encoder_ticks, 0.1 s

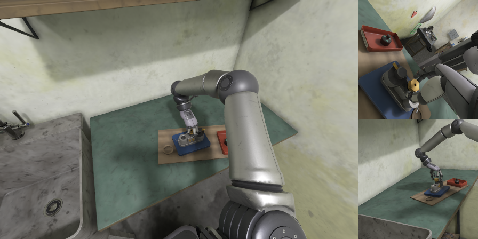R joints 117 33 21 71 -36 -91 -172, 451 -296 105, 0 0 -100, -100 4 0, 35, tips 13 16 104, 20 63 106, 6 63 105, -8 34 55. Torso joints 774. Base. Head -30 48. Camera 119 -42 645, 58 -33 -74, -50 -87 0
3384,2420,2285,2861,1636,1012,94,35,13,16,104,20,63,106,6,63,105,-8,34,55,774,0,0,2048,1706,2595

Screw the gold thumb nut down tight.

3385,2420,2285,2862,1636,1013,95,32,13,18,104,20,60,106,5,60,105,-8,34,55,774,0,0,2048,1708,2595
